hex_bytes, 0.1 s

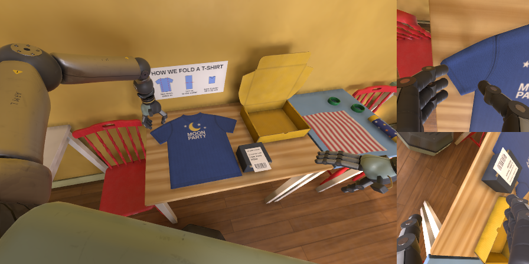R 488 521 220, -44 86 26, -62 -50 61, 126, tips 0 -75 145, 23 74 147, 0 74 147, -23 74 147. L -223 598 532, 0 100 0, 98 0 18, 46, tips 0 33 145, 23 -31 147, 0 -31 147, -23 -31 147. Base. Head 11 52. Camera 684, 0 79 62, 100 0 0

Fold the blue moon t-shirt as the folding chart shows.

85B8D190176187483E000800800800800800800800800800800800800800800800800800800A2B800800800800800800800800800800800800800800800800800
